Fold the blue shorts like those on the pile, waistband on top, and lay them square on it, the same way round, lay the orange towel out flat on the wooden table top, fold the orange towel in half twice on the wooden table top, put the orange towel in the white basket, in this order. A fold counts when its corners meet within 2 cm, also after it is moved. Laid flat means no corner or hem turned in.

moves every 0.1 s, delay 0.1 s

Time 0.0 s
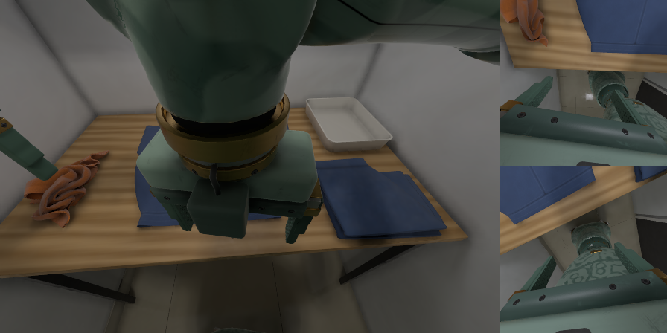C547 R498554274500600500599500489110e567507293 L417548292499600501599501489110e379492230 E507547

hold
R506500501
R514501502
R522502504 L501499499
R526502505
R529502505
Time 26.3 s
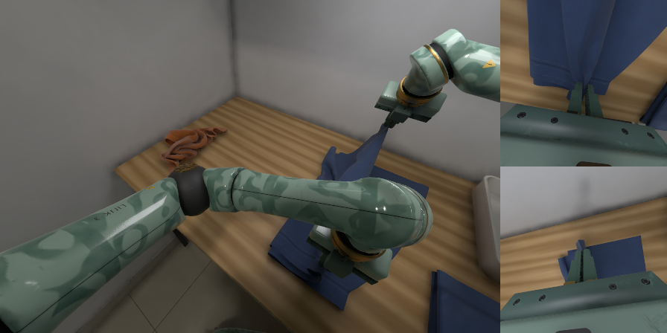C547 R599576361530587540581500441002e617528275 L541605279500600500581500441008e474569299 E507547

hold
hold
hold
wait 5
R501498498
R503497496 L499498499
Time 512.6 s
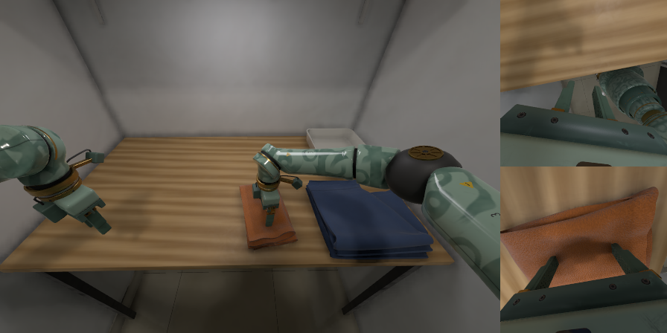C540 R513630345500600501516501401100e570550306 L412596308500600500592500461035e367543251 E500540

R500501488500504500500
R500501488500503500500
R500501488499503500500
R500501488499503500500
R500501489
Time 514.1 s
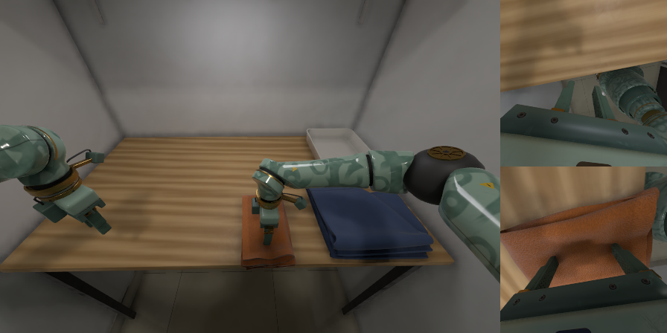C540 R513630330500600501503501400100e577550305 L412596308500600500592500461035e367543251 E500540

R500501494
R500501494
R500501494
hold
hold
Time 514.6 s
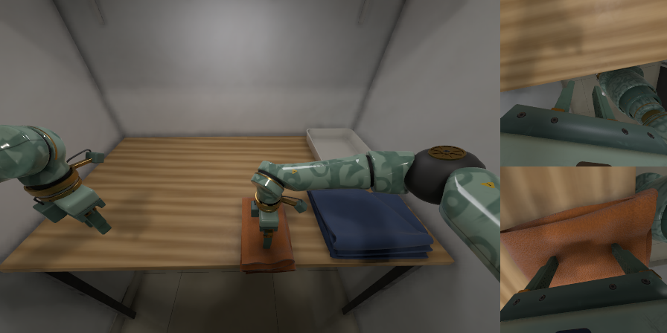C540 R513630327500600500502500400100e577550305 L412596308500600500592500461035e367543251 E500540

hold
R500499499500500500497
R500496499501500500495
R500494498502500500500
R500492498
R500491498502500500500
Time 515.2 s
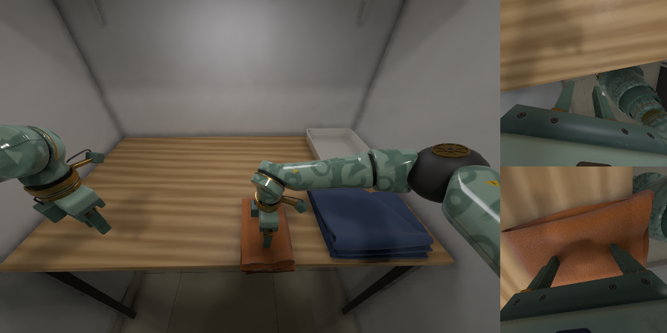C540 R512628326500600502502502400095e577549305 L412596308500600500592500461035e367543251 E500540

R500492497502500500497
R499493496502500500500
R499493495503500500495e504499499
R498494493505500500500
R497495491506500500495
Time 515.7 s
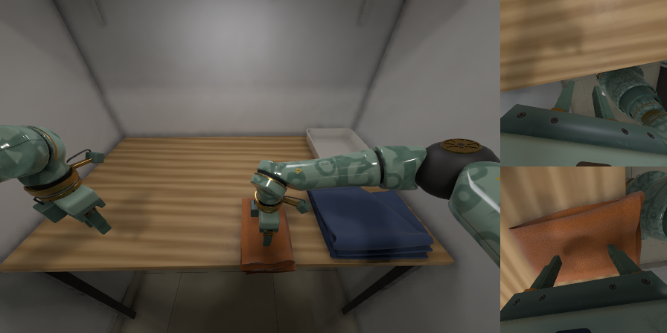C540 R512625324500600507502507400087e579546305 L412596308500600500592500461035e367543251 E500540

R497495489507500500500
R496495486507500500495
R496496483507500500500
R495497482507500500494
R495497482507500500500
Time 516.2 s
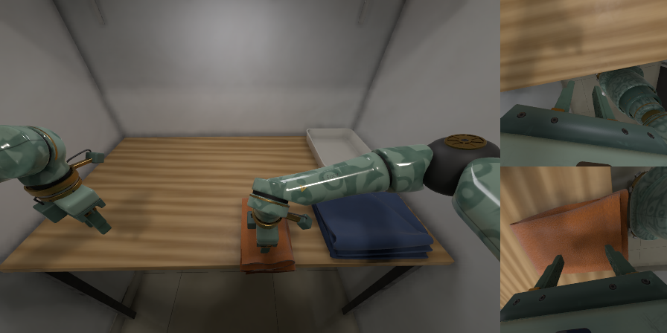C540 R510622317500598520502520402071e579544305 L412596308500600500592500461035e367543251 E500540

R495497482508500500496
R496499482507500500500
R497501483507500500496
R497503483507500500500
R497504483507500500496
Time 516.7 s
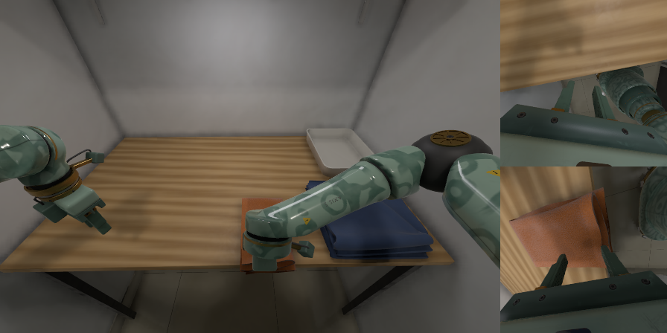C540 R508622308499594534502534406063e575543306 L412596308500600500592500461035e367543251 E500540

R497505484506500500500
R497506487506500500497e481499502
R498507491506500500500e482498502
R499507496505500500500
R500508500504500500500
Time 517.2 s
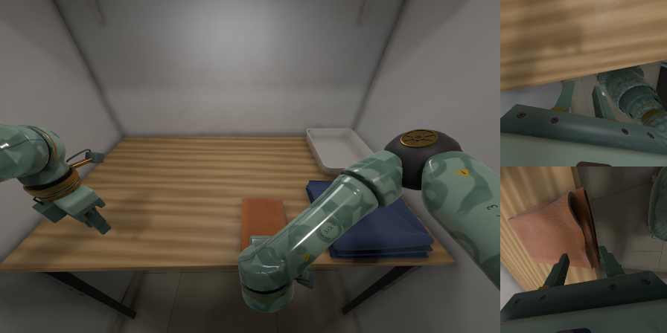C540 R506625301499589545502545411056e566543307 L412596308500600500592500461035e367543251 E500540

R500510501503500500500
R500510501503500499500e488499500
R500509501502500499497e485493500
R500507501501500500500e490493500
R501506501e495496500
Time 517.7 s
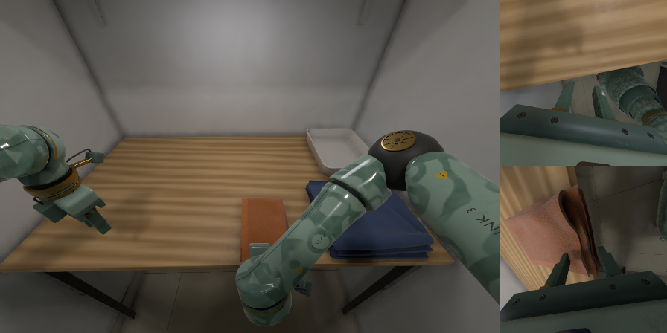C540 R506630302499587549502550413053e560543307 L412596308500600500592500461035e367543251 E500540

R501506500501500500500e495500500
R500505500e496501500
R500504500500500500500e498501500
R500503500e498500500
R500503499
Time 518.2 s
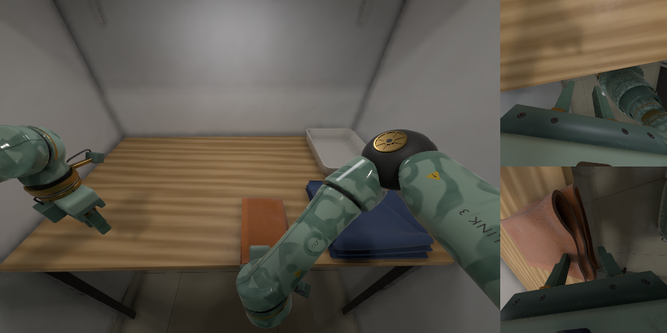C540 R506633302499586550502550414053e557543307 L412596308500600500592500461035e367543251 E500540

R500502499
hold
R500501500
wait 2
R500500500500500500496
R500499501500500500492
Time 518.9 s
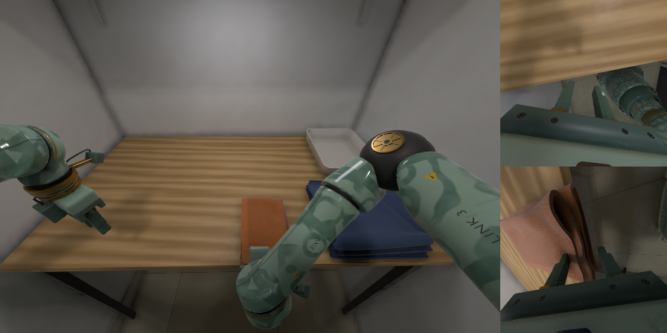C540 R506634302499586550502550414053e556543307 L412596308500600500592500461035e367543251 E500540

R500499502
R500500501499500500494
R500499501497500500500
R500499501495500500500
R500499500492500500500
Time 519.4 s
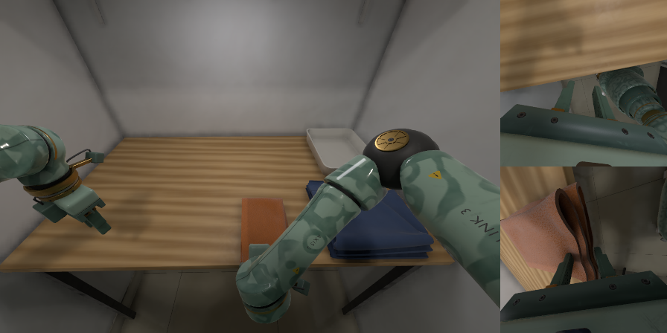C540 R506633303499587548502548413040e557543307 L412596308500600500592500461035e367543251 E500540

R500499500490499500497
R500498500488500500508
R500498500488500500500
R500498500487500500500
R500498501486500500496
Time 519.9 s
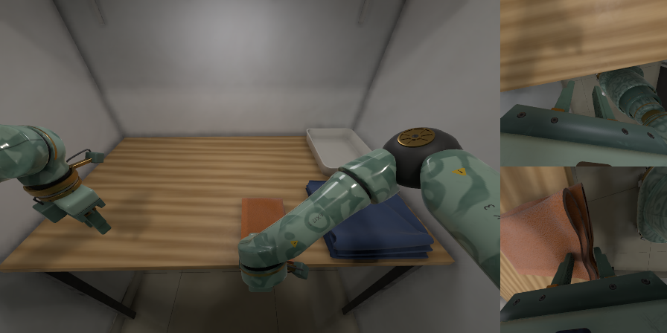C540 R506632303500595531502531405038e565542307 L412596308500600500592500461035e367543251 E500540

R500498501487500501500
R500498500487500501500
R500498500488500500500
R500498501489500500497
R500499501491500500500
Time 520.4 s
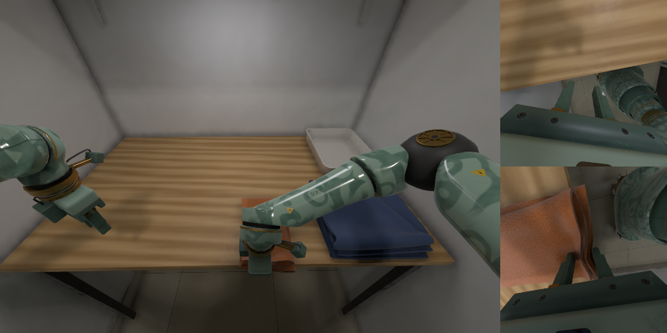C540 R506631303500600510502510400034e571543306 L412596308500600500592500461035e367543251 E500540

R500500501494500501500
hold
R500500501499500500500
hold
hold
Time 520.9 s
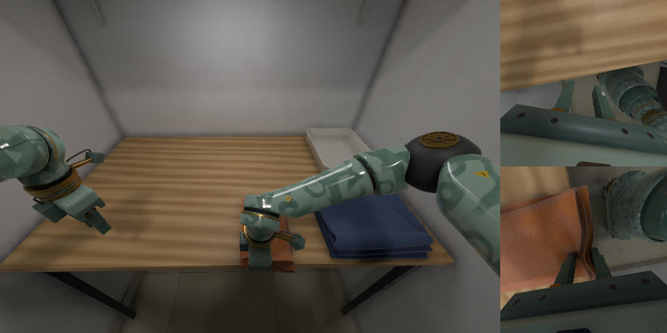C540 R506630304500600500502500400031e572544306 L412596308500600500592500461035e367543251 E500540

R501500500497500500497
R501500501494499500491
R500500502493500500500
R500500501493500500497
R500500502493500500500
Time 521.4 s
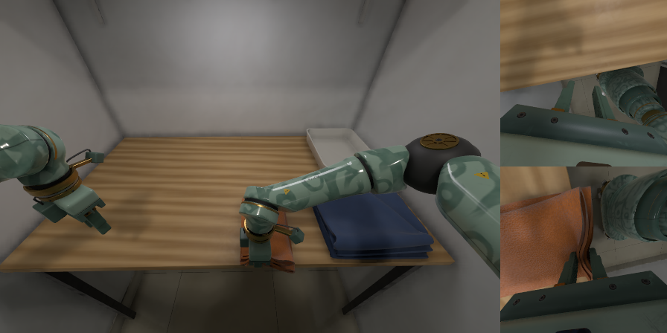C540 R506630304500600493502493400023e572545306 L412596308500600500592500461035e367543251 E500540

R500500502493500500497
R500500502494500500500
R500501502495500500496
R500501502496500500500
R500501501497500500500
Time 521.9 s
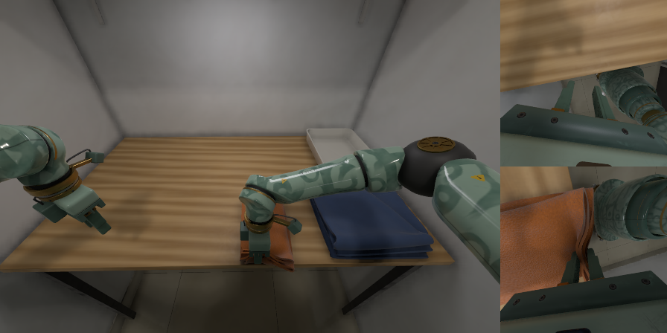C540 R506630305500598481502481402016e572546306 L412596308500600500592500461035e367543251 E500540

R500501501
hold
hold
R500501500500500500492
R500501501500500500492
R500501501500500500495
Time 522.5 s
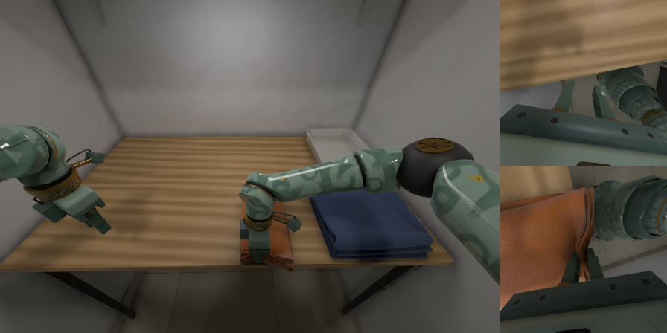C540 R506630306501598479502479402011e572547306 L412596308500600500592500461035e367543251 E500540

R501501501501500500495
R501501500501500500495
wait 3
R500500500
hold
hold
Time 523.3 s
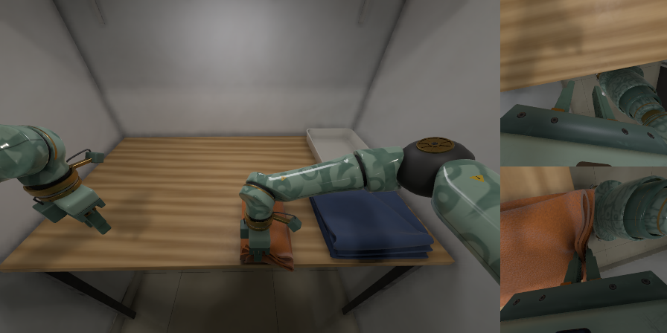C540 R506629306501598479502479402010e572546306 L412596308500600500592500461035e367543251 E500540

hold
R500497501
R501493502501500500500
R501491503502500500500
R500490503503500500500
R500488503503500500500
R500487504503500500500
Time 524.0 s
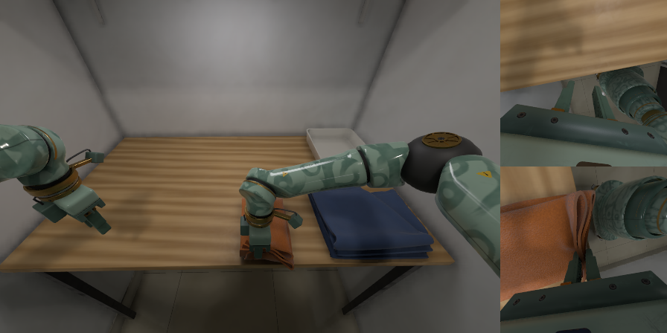C540 R506627307500598481502481402009e572544306 L412596308500600500592500461035e367543251 E500540

R500486504503500500500
R501485504503500500500
R501484505503500500500
R500483506504500500500
R500483506504500500500
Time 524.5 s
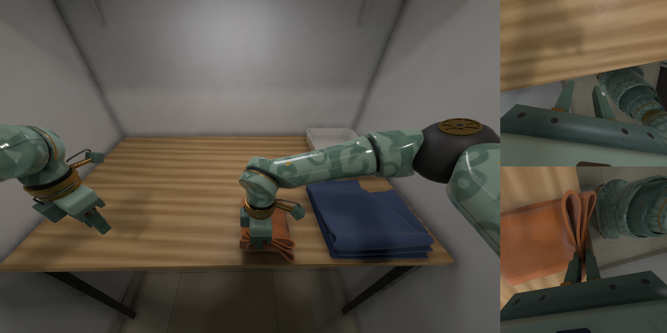C540 R507619309500599486502486401009e574538306 L412596308500600500592500461035e367543251 E500540

R500482507504500500500
R501482508503500500500
R501482509503500500500
R500481510504500500500
R500481510504500500500
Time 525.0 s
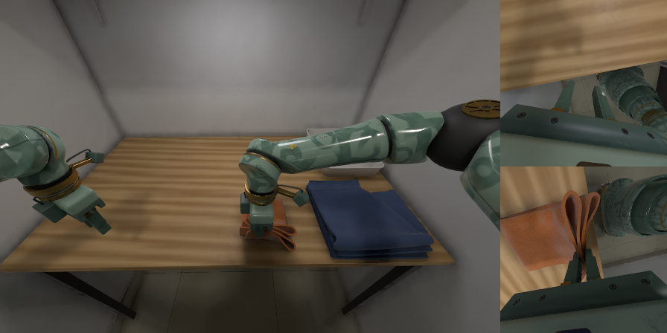C540 R507610313500600492502492400009e575531305 L412596308500600500592500461035e367543251 E500540

R500481511504500500500
R501481512504500500500
R501481513504500500500
R500481514504500500500
R500480514504500500500
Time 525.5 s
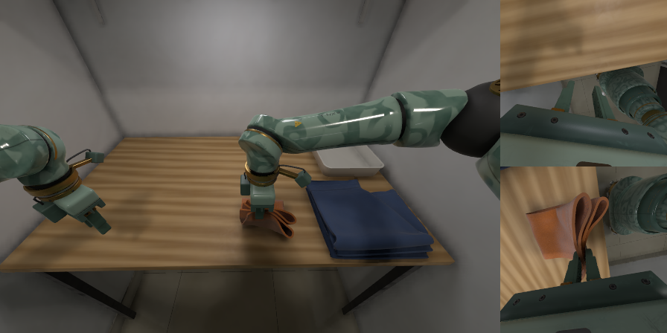C540 R507599320500600499502499400009e575525304 L412596308500600500592500461035e367543251 E500540

R500481514504500500500
R500481515504500500500
R500481515503500499500
R500481515503500500500
R500482515504500500500
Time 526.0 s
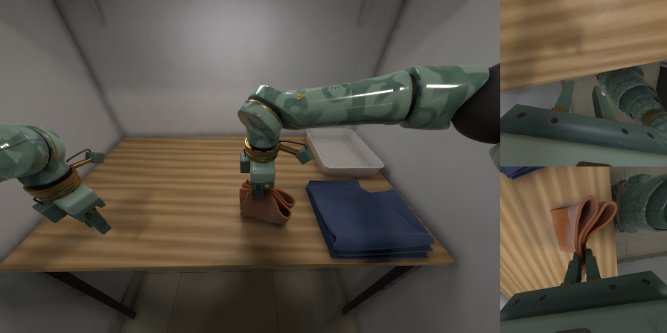C540 R507589328500600505502505400009e574519302 L412596308500600500592500461035e367543251 E500540

R501482516504500500500
R501482515503500500500
R501482516503500500500
R501483516504500500500
R501484515504500500500
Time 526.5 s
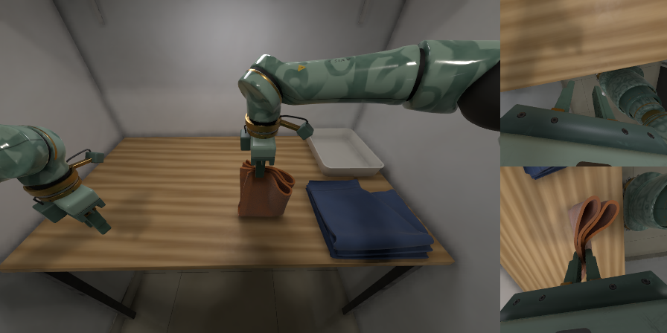C540 R507580337500600509502509400009e572514301 L412596308500600500592500461035e367543251 E500540

R502483516503500500500
R502483516503500500500
R502485515503500500500
R503485515503500500500
R503485515504500500500
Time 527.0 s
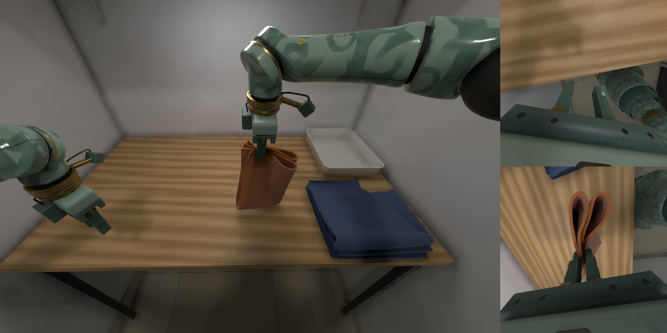C540 R507571346500599514502514401009e569511300 L412596308500600500592500461035e367543251 E500540

R503486514
R504487513503500500500
R504487513503500500500
R503488513503500500500
R503489512503500500500
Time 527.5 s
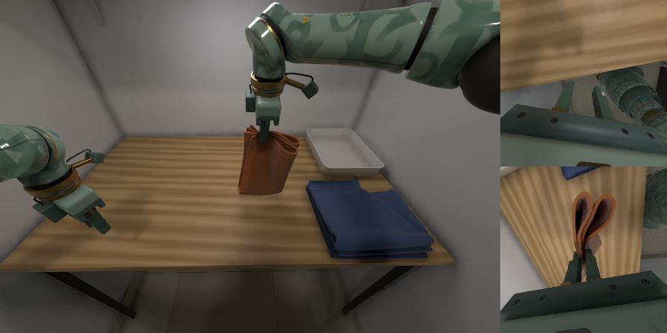C540 R509564354499598518502518402009e567509299 L412596308500600500592500461035e367543251 E500540

R503489511503500500500
R503489511
R503490510502500500500
R503492509503500500500
R503492508
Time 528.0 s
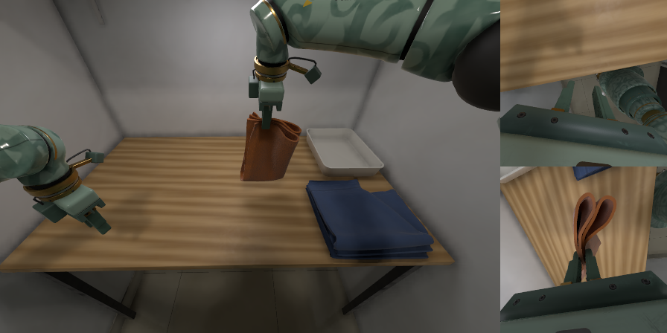C540 R511558361499598522502522402009e564508299 L412596308500600500592500461035e367543251 E500540

R503493507502500500500
R502494506
R501496504
hold
hold
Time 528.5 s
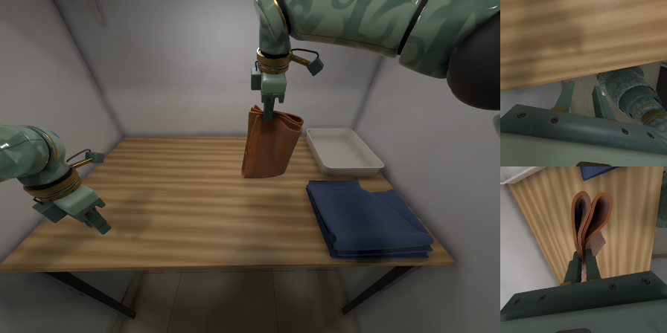C540 R512555365499597524502524403009e562507299 L412596308500600500592500461035e367543251 E500540

hold
hold
hold
hold
hold
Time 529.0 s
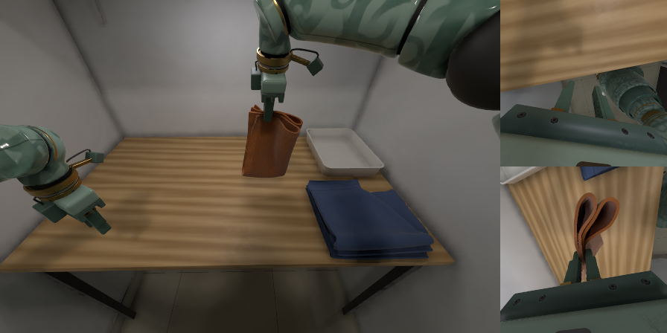C540 R512555365499597524502524403009e562507299 L412596308500600500592500461035e367543251 E500540

hold
hold
hold
hold
hold
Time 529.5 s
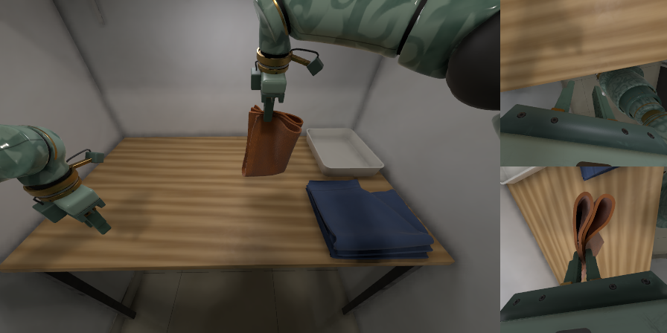C540 R512555365499597524502524403009e562507299 L412596308500600500592500461035e367543251 E500540

hold
hold
R502499499 B501500501
R503499498 B501499503
R504499497501501500500 B502499505
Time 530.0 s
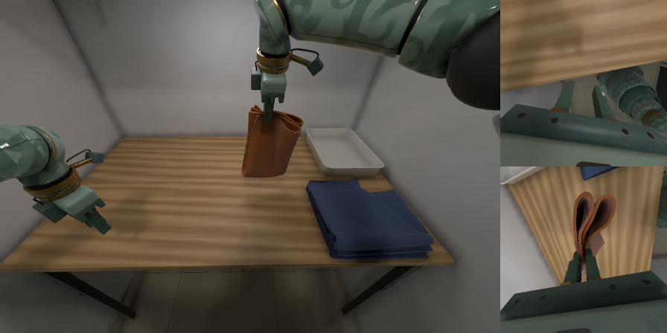C540 R512555365499597524502524403009e562507299 L412596308500600500592500461035e367543251 E500540

R506499495501502500500 B503499506
R507499495 B505499507
R508499494500502500500 B505498509
R510499493500502500500 B506497511
R511499491500503500500 B507497512
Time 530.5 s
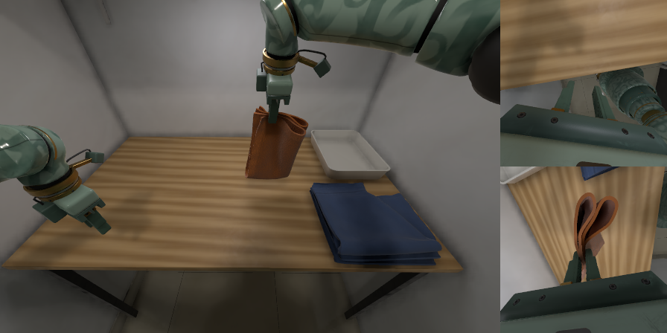C540 R515555363500597524500524403009e567506299 L412596308500600500592500461035e367543251 E500540

R513499490500503500500 B508497513
R513500490500503499500 B508497515
R514499489501503499500 B509497516
R515498487501504500500 B509497517
R516499486500504500500 B510497518
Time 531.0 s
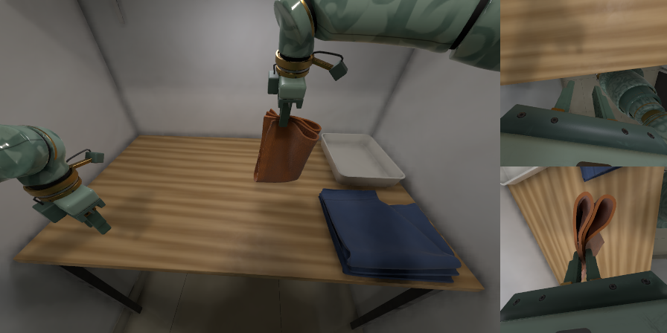C540 R521555358501597524495524403009e576504297 L412596308500600500592500461035e367543251 E500540

R516500485500504500500 B511496519
R517499485500504500500 B512495520
R518499484500504500500 B512496521
R518499482500504500500 B512496522
R517499482500505500500 B512495523
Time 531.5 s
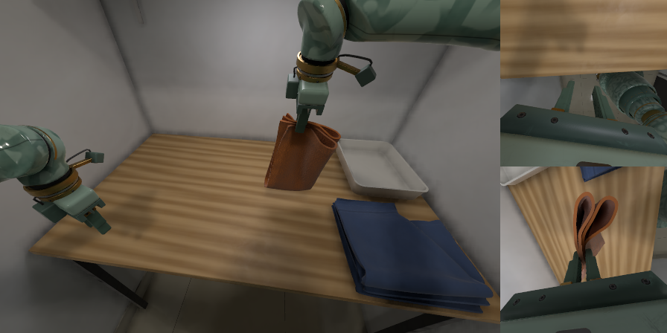C540 R531555349503597524487524404009e587502291 L412596308500600500592500461035e367543251 E500540

R518500481500505499500 B513495523
R519499481500505499500 B513495523
R517499481500505500500 B513495524
R517500479500505500500 B513495524
R517499478500505500500 B514496524
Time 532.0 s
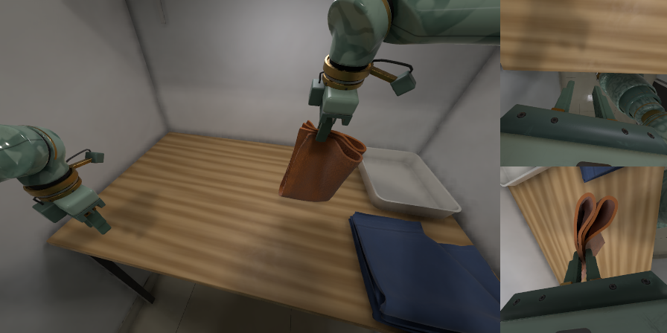C540 R541555339505597524478524405009e598501285 L412596308500600500592500461035e367543251 E500540

R517499479500505500500 B514496524
R516499479500505499500 B514495525
R516500478500505499500 B514495524
R516500478500505500500e516498483 B513495524
R515500479500505500500 B513495523
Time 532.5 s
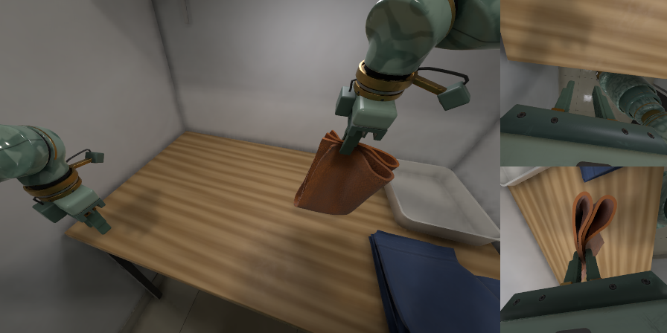C540 R551555328508597523469524408009e609502277 L412596308500600500592500461035e367543251 E500540

R513499479500504499500 B513495522
R513499479500504499500 B512496522
R513499480500505500500 B512496522
R512499479501505500500 B512496521
R511500480500504499500 B511496520
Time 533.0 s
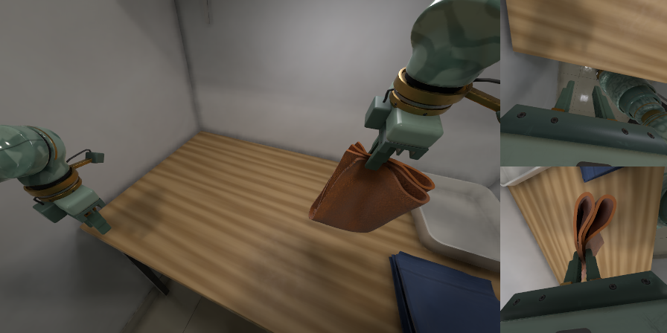C540 R558555317509597522461524411009e617502269 L412596308500600500592500461035e367543251 E500540

R510500482500503499500 B510496518
R509499482500503500500 B510496517
R509499484500504500500 B509497517
R508499485500504500500 B508497516
R506499486500503499500 B508497514
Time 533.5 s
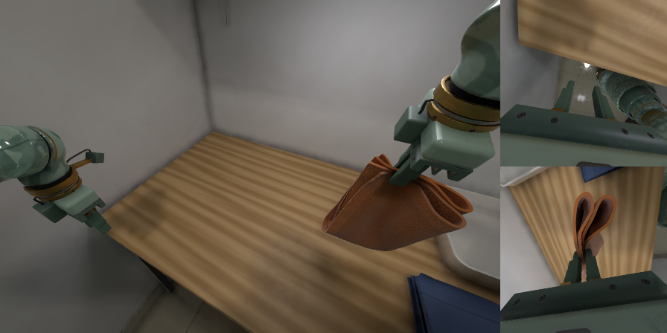C540 R564555307511597521455524414009e623505262 L412596308500600500592500461035e367543251 E500540

R506499487501502499500 B507497512
R505500489501502500500 B506498511
R504500489500502500500 B506498510
R503499491500502499500 B505498509
R503500493 B504498507
